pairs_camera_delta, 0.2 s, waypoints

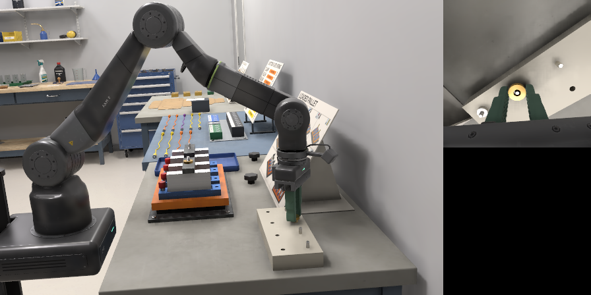R 165 150 1081, 5 97 23, -46 23 -86, 25. Base. Camera 454, -6 -97 -23

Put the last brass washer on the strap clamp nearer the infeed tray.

position x=-7 y=-25 z=+2 rotation rx=+0.0 ry=+0.0 rz=-0.1 grip=-12 | base forward=+0 left=+0 turn_left=+0.0
